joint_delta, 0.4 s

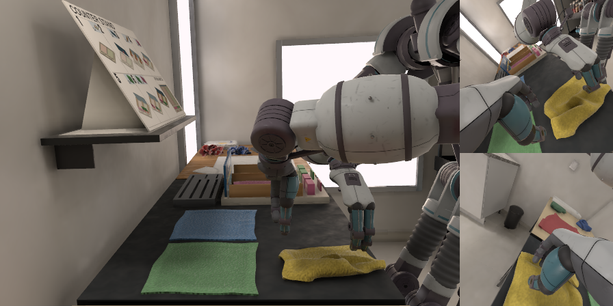R joints 67 2 -88 104 46 -61 9, 358 362 59, 0 1 -100, 0 100 1, 31, tips 21 32 153, 30 84 155, 6 84 154. L joints 42 72 -36 100 109 -74 -77, 540 426 135, 1 0 -100, 1 100 0, 50, tips 21 -23 153, 30 -93 155, 6 -93 155. Torso joints 527. Base. Camera 597 1208 434, 7 -98 -18, -100 -7 -4

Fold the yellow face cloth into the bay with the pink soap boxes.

R503499503504502495502508t500495500i500505500m500505500 L500498499505497503506501t500500500i500500500m500500500
